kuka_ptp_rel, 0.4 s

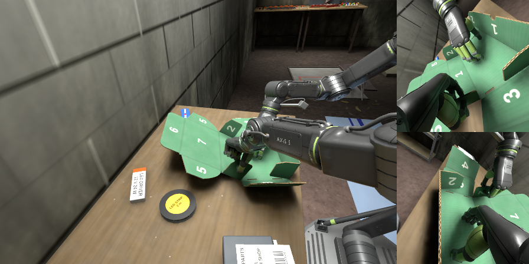R joints 34 20 -42 91 57 -71 -33, 467 -32 816, 1 1 -100, 31 95 1, 74, tips 15 2 124, 21 91 125, 4 91 125, -12 92 122, -28 93 108. L joints 85 39 -111 90 80 -31 -19, 543 131 856, 24 17 -96, -34 94 8, 0, tips 18 -36 107, 20 -49 107, 6 -47 67, -10 -42 56, -22 -41 51. Torso joints 443. Base. Camera 471 654 1356, 28 -78 -56, -95 -30 -6

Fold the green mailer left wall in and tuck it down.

R: PTP_REL {A1 0.04, A2 -0.03, A3 -0.01, A4 -0.09, A5 0.02, A6 0.00, A7 -0.03}
R: GRIP(71.5)
R: SET_thumb({thumb_x 0.2, thumb_y 1.3, thumb_z 0.8})
L: PTP_REL {A1 -2.67, A2 1.23, A3 0.59, A4 9.66, A5 -28.36, A6 -4.83, A7 21.94}
L: GRIP(0.3)
